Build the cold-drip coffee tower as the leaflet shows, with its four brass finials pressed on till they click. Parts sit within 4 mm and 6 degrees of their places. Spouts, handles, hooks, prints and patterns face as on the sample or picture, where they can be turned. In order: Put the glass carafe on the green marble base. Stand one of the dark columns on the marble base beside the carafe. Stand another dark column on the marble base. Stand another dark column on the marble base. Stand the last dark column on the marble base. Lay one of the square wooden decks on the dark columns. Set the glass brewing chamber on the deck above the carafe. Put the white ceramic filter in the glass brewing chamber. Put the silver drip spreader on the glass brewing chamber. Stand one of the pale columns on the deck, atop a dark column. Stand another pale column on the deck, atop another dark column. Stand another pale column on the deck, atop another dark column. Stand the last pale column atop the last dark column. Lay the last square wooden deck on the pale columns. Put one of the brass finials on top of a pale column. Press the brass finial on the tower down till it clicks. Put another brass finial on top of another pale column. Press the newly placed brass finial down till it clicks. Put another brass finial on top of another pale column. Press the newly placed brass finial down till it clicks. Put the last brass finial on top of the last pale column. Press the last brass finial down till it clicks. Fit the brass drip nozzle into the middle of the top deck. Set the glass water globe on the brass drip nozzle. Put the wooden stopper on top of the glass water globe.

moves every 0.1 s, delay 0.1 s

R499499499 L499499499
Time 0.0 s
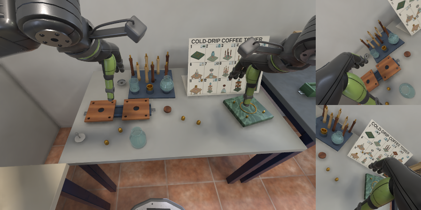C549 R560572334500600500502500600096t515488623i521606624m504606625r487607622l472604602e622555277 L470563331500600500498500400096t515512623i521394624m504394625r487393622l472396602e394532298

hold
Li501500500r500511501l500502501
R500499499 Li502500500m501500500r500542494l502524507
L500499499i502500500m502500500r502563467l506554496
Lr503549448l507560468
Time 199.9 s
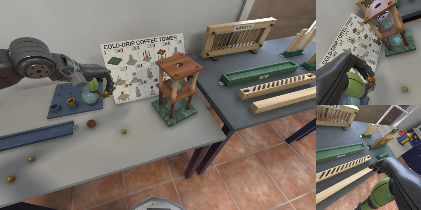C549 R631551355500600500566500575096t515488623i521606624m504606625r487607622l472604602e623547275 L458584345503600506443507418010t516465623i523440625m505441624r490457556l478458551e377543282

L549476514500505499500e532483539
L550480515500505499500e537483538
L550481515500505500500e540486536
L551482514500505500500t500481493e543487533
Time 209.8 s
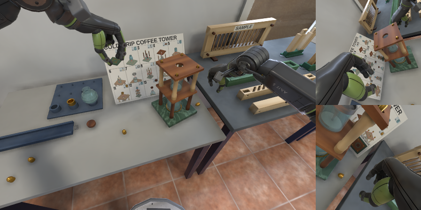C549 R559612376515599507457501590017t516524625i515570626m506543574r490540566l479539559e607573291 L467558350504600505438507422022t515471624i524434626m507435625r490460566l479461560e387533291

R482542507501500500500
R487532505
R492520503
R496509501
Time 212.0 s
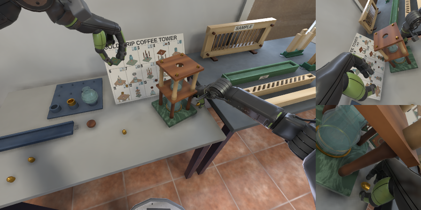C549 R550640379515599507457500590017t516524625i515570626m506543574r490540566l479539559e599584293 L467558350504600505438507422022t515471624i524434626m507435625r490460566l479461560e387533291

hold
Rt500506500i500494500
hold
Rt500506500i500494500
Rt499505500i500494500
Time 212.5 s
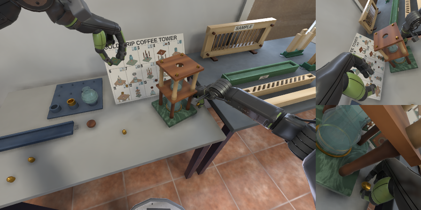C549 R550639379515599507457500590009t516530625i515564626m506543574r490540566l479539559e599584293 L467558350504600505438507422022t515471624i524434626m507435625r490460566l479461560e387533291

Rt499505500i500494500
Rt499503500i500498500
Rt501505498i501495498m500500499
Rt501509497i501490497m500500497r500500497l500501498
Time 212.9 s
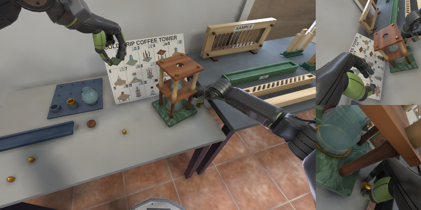C549 R550639379515599507457500590006t515532625i515561626m506543574r490540566l479539559e599584293 L467558350504600505438507422022t515471624i524434626m507435625r490460566l479461560e387533291

Rt501509497l501500497
R500497499t501510497i502490497m500500497r500500497l501501497
R500495499m500500497r500500497l501501498
R500492499m500500497r500500497l500500498
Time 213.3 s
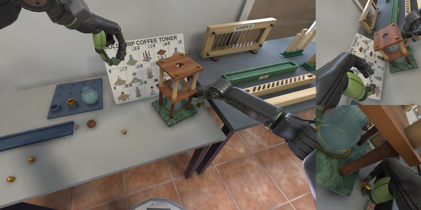C549 R550639379515599507457500590004t515533624i516560626m506544570r490540562l479540556e599584293 L467558350504600505438507422022t515471624i524434626m507435625r490460566l479461560e387533291

R500490499i501491497m500500497r500500497l500500498
R501489499
R501490499m500500497r500501497l500501498
R500493499
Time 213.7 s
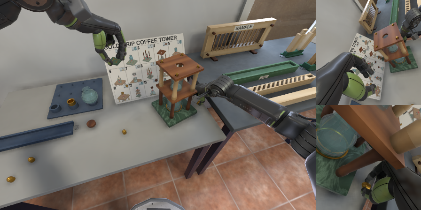C549 R550635379515599507457500590004t515533624i516560626m506544567r490540559l479540554e600582293 L467558350504600505438507422022t515471624i524434626m507435625r490460566l479461560e387533291

Rm500500497l500501498
Rt501509498m500500497r500501498
hold
R501498499
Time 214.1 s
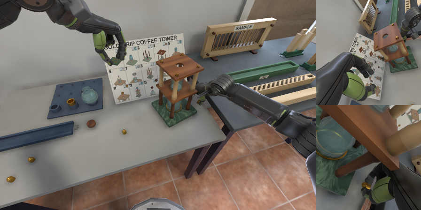C549 R550634379515599507457500590004t515532625i516560626m506544564r490542556l478541552e600582293 L467558350504600505438507422022t515471624i524434626m507435625r490460566l479461560e387533291

R503493496m500501499r499502499l500501499
R505486492
R508477487
R510471483
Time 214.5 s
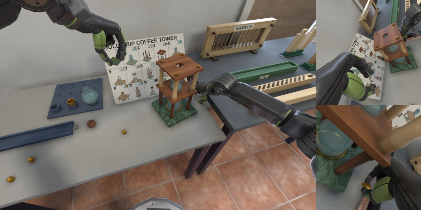C549 R552629376515599508457500590005t515532625i516560626m506545563r490543555l478542551e604580291 L467558350504600505438507422022t515471624i524434626m507435625r490460566l479461560e387533291

R511466482
R509464482500501503500
R507465486500503509500
R506470489500505514500
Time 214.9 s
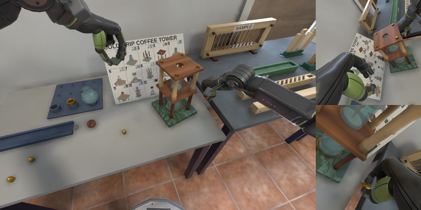C549 R556615369510599508459497591005t515532625i516560626m506545563r490543555l478542551e611574286 L467558350504600505438507422022t515471624i524434626m507435625r490460566l479461560e387533291

R504475492500506516500
R503480493500506517500
R502481495501506518500
R502481495501506518500
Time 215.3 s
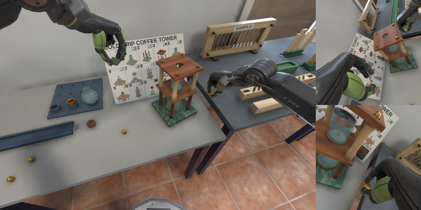C549 R556606367486599509469487594005t515532625i516560626m506545563r490543555l478542551e617572279 L467558350504600505438507422022t515471624i524434626m507435625r490460566l479461560e387533291

R501482495501506518500
R500482496501506517500
R499482496501506517500
R499481497501506518500t502510497
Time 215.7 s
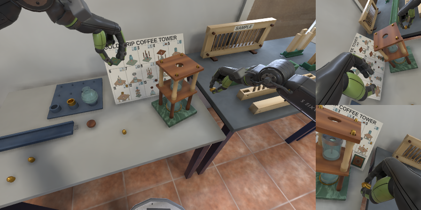C549 R556598365462592512482479596005t515532625i516560626m506545563r490543555l478542551e621572273 L467558350504600505438507422022t515471624i524434626m507435625r490460566l479461560e387533291

R498482497501506518500
R498482497501506517500
R498482496501506517500
R498483496501506518500
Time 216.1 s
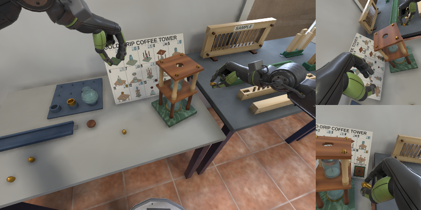C549 R554590364441578518496475597004t516533624i516560626m506545563r490543555l478542551e623572268 L467558350504600505438507422022t515471624i524434626m507435625r490460566l479461560e387533291

R498483497501506518500
R497483497501506517500t499501500i500498500r500500501
R497482496501505517500t498498502i499502502m500499512r500497511l501497509
R497483496501505517500i499501502
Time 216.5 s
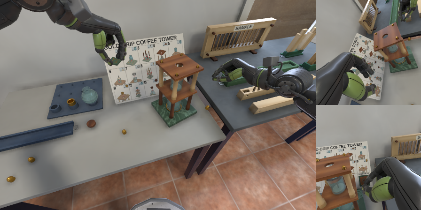C549 R553582363424560524511475596000t516539623i516553624m507544565r490542559l478541553e625573263 L467558350504600505438507422022t515471624i524434626m507435625r490460566l479461560e387533291

R497483496502506518500t499501501i500499501
R496483497502507518500t500504500i501496500r500500502
R496486497501505514500t500504500
R498493498500502507500t500503499i500496499
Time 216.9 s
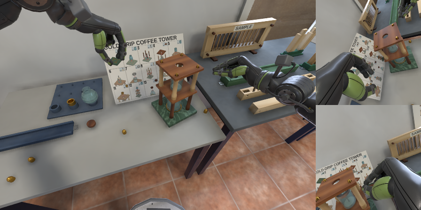C549 R551576363415542532524477594000t515540624i517553626m506544574r490540566l479539560e626574261 L467558351504600505438507422022t515471624i524434626m507435625r490460566l479461560e387533291

Rt500506498i501493498m500500497r500500498l500500498
Rt500505498i501494498r500500497
R500496499m500500497r500500497l501500497
R501488499m500500497r500500497
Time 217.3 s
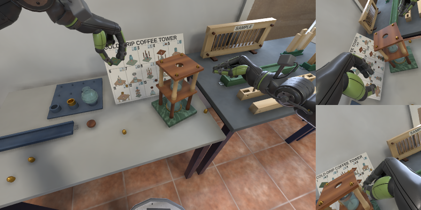C549 R551575363414539532526478594000t515539624i517550625m506544571r490540563l479539557e625575260 L467558351504600505438507422022t515471624i524434626m507435625r490460566l479461560e387533291

R505479498499501497500t500505500i500499500m500500498r500501499l500501499
R515473498496502493500t500505499m500500501l500500501
R524471497494502489500t500504499i500501500r500500502
R529476496493503486500t501506498i501496499r500500501
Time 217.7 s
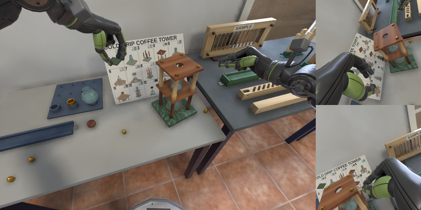C549 R557565362418548532526481595000t515540625i517552626m506544571r490541563l479539557e627568260 L467558350504600505438507422022t515471624i524434626m507435625r490460566l479461560e387533291

R531482495492503484500m500500499l500500499
R532485496492503484500t500505498i500498499m500500499r500500499l500500499
R532487496492503484500t500506498i500497499
R532488496491503484500t500505498r500500499
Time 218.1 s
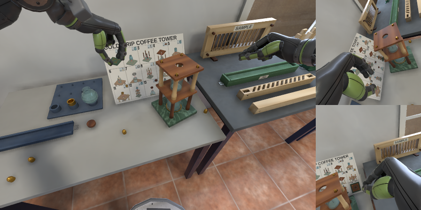C549 R572560360433569529526486595000t514540625i517551625m506544570r490541563l478539557e628562260 L467558351504600505438507422022t515471624i524434626m507435625r490460566l479461560e387533291

R532488496491503484500t500503499i500499500m500500501r500500501
R531488496492503484500t501505498i501498499r500500501l501500501
R531488496492504484500t501506498i501497499m500500499r500500499l501501500
R531489497491504484500l500501499
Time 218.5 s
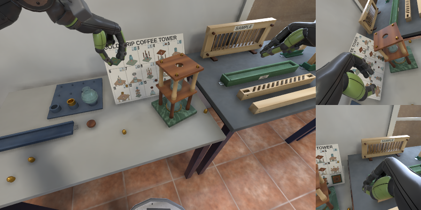C549 R586556359453585522529491595000t515541624i517552626m506544571r490541563l479539557e627558264 L467558351504600505438507422022t515471624i524434626m507435625r490460566l479461560e387533291

R531489497491503484500m500500498r500501498
R531489496491503483500l500500499
R531489496492503483500m500500499
R531489496492503484500m500500499r500500499
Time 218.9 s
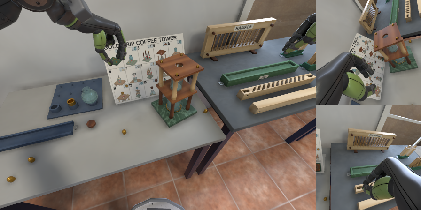C549 R601552357476596512532496595000t515541624i517552626m507544569r490541561l478540556e625553271 L467558350504600505438507422022t515471624i524434626m507435625r490460566l479461560e387533291

R531489496492503484500t500504499
R533490496492503485500
R533493496494503487500
R526500497496502492500
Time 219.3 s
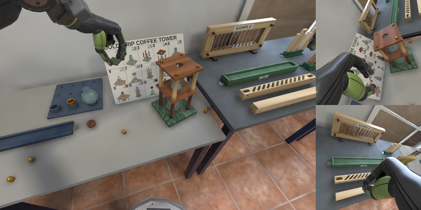C549 R616549356497600502535500594000t514541624i517552626m507544568r490541561l478540555e623548274 L467558350504600505438507422022t515471624i524434626m507435625r490460566l479461560e387533291

R516506497
hold
R501501499500500499500
hold
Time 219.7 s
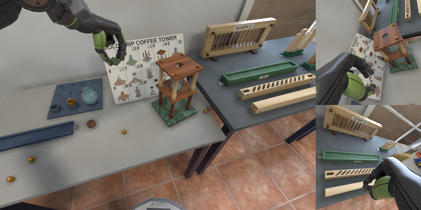C549 R621551355499600500536501593000t514541624i517552626m507544568r490541561l478540555e623548273 L467558350504600505438507422022t515471624i524434626m507435625r490460566l479461560e386533291

R498498499
Ri500497498 B500500499
B499499491
Ri501497499 B498498479
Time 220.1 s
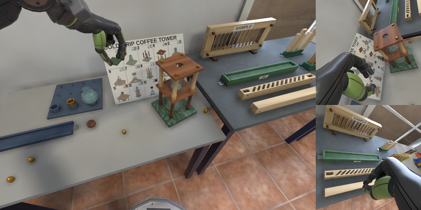C549 R621551355500600499536500593000t514541624i517553625m507544568r490541561l478540555e624548273 L467558350504600505438507422022t515471624i524434626m507435625r490460566l479461560e387533291

Rt501503498 B496498465
B495497453
B494496443
Rt500503499 B494495435
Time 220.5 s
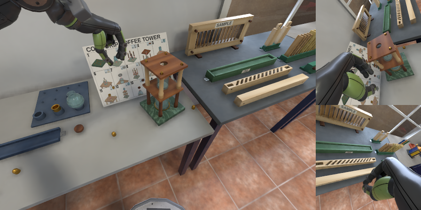C549 R621550355500600500536500593000t515541623i518552626m507544568r490541561l478540555e624548273 L467558350504600505438507422022t515471624i524434626m507435625r490460566l479461560e387533291

B493495429
B492495424
B492495423
B492495424
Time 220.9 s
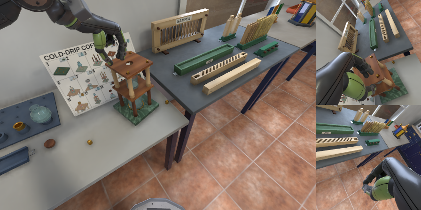C549 R621551355500600500536500593000t515541623i518552626m507544568r490541561l478540555e623548273 L467558350504600505438506422022t515471624i524434626m507435625r490460566l479461560e386533291

B492495428
B493496434
B494496442
B495497452
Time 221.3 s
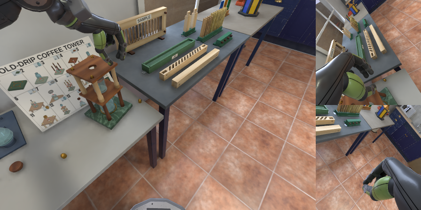C549 R621551355500600500536500593000t515541623i518552626m507544568r490541561l478540555e622548277 L467558350504600505438506422022t515471624i524434626m507435625r490460566l479461560e385533289

B496497464
B498498477
B499499490
hold
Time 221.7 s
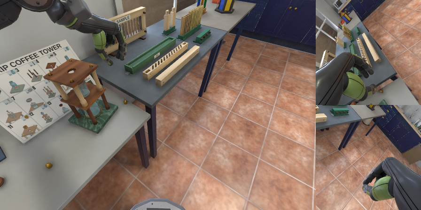C549 R621551355500600500536500593000t515541623i518552626m507544568r490541561l478540555e623548274 L467558351504600505438506422022t515471624i524434626m507435625r490460566l479461560e386533291

hold
hold
hold
hold
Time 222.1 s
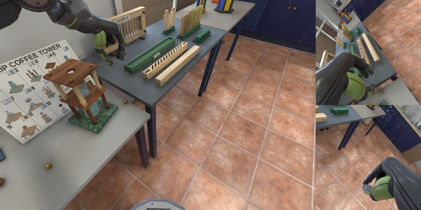C549 R621551355500600500536500593000t515541623i518552626m507544568r490541561l478540555e624548273 L467558350504600505438507422022t515471624i524434626m507435625r490460566l479461560e387533291

hold
hold
hold
L498507504500498500500t500503501i500498500m500497500
L498515508500494500500
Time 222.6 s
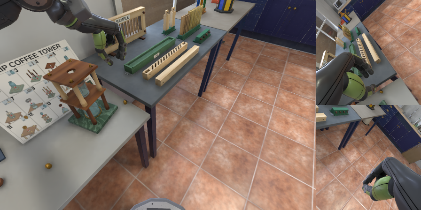C549 R621551355500600500536500593000t515541623i518552626m507544568r490541561l478540555e624548273 L467558351504600505438507421022t515472624i524434626m507435625r490460566l479461560e387533291

L498519511500489500500t500502500i500498500
L497520511500484500500
L497518511500481500500
L498517510500481500500
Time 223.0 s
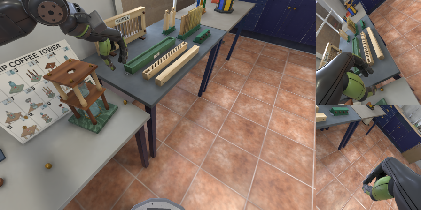C549 R621551355500600500536500593000t515541623i518552626m507544568r490541561l478540555e624548273 L466565355503600506451506413027t515474624i524432626m507432625r490460566l479461560e388535293

L498516509501481500500
L498516509501481500500
Ri500496499 L498516509500481500500
L498516509500481500500e513499511
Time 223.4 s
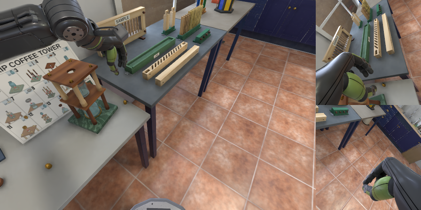C549 R621551355500600500536500593000t515541623i518552626m507544568r490541561l478540555e623548273 L466574360501600507481507402027t515474624i524432626m507432625r490460566l479461560e392536297

L497516510500481500500e514498511
L497516510500481500500
L498516509500481500500
L498516509501481500500
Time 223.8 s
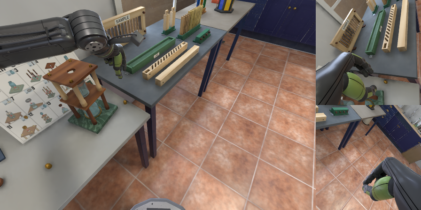C549 R621551355500600500536500593000t515541624i518552626m507544568r490541561l478540555e623548273 L465581365500600506509506401027t515474624i524432626m507432625r490460566l479461560e398536302

L498516509501481500500
L498516510500481500500
L498516510500481500500
L497516509500482501500
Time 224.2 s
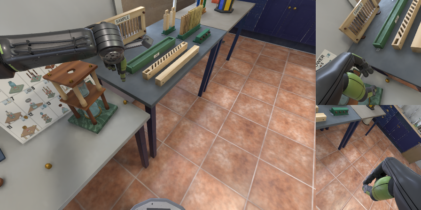C549 R621551355500600500536500593000t515541624i518552626m507544568r490541561l478540555e623548273 L464588369498600506537507407027t515474624i524432626m507432625r490460566l479461560e406539308

Ri500497499 L497516509500482501500
L497516509500481500500e522506511
L497516508500481500500
L497516508501481500500
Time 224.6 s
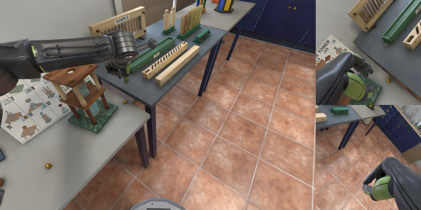C549 R621551355500600500536500593000t514541623i518552626m507544568r490541561l478540555e623548273 L463596373496600505561507421027t515474624i524432626m507432625r490460566l479461560e415542312

L496517507501481500500
L495520507500482500500
L493526508500485500500
L491534509500488500500
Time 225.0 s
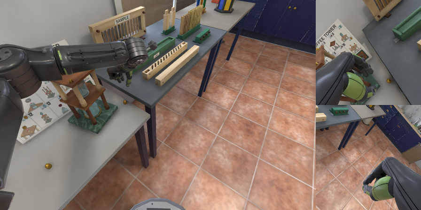C549 R621551355500600500536500593000t514541623i517552626m507544568r490541561l478540555e623548273 L462604377494600504580507440027t515474624i524432626m507432625r490460566l479461560e423548315

L488541509500493500500e509521502
L486543507e505520501
L488535504
L491524502
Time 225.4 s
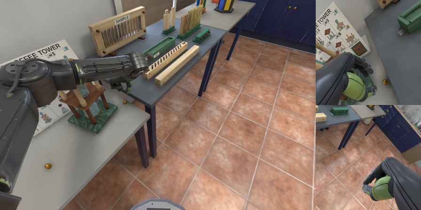C549 R620551355500600500536500593000t514541623i517552626m507544568r490541561l478540555e623548273 L457622380494600503585507447027t515474624i524432626m507432625r490460566l479461560e425557316

L495511501
hold
hold
hold
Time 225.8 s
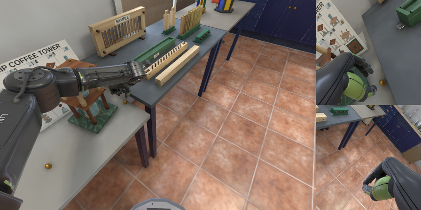C549 R621551355500600500536500593000t514541623i517552626m507544568r490541561l478540555e623548273 L456627381494600503585507447027t515474624i524432626m507432625r490460566l479461560e425559316

hold
L499499499
L498499499
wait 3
L499507501
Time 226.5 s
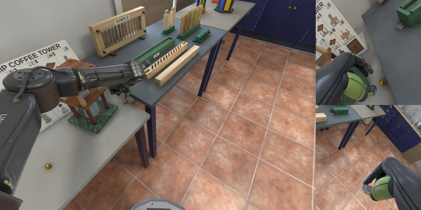C549 R621551355500600500536500593000t514541623i517552626m507544568r490541561l478540555e623548273 L455627381494600503584507447027t515474624i524432626m507432625r490460566l479461560e424559316

L499515503
L499521503
L499522503
L499522501
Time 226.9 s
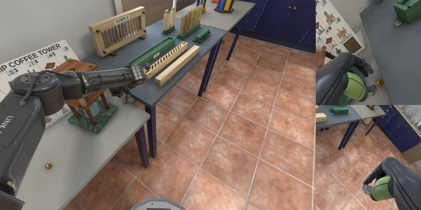C549 R621551355500600500536500593000t514541623i517552626m507544568r490541561l478540555e623548273 L455634383494600503585507447027t515474624i524432626m507432625r490460566l479461560e427564315

L499518500501500500500
Rt500503499i500498499 L499514500
L499511499
Ri501498499 L499506499
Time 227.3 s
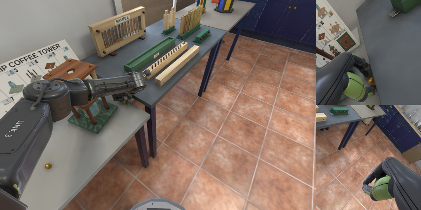C549 R620551355500600500536500593000t514541623i517552626m507544568r490541561l478540555e623548273 L455641383494600504585507447027t515474624i524432626m507432625r490460566l479461560e429568315

hold
hold
Ri500497499 Lt501501501
Lt501496501i500506500m500506500
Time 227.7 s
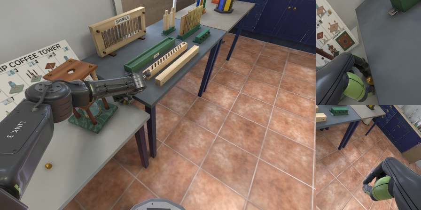C549 R620551355500600500536500593000t514541623i518552626m507544568r490541561l478540555e623548274 L455641384494600504585507447027t514474624i524432626m507432625r490460566l479461560e429568316

L499500499t501490501m500510500
L499498498t501495500i500506500m500506500e501495501
L498497499t501493500i500506500m500501500
Lt501494498i499503499m500502498
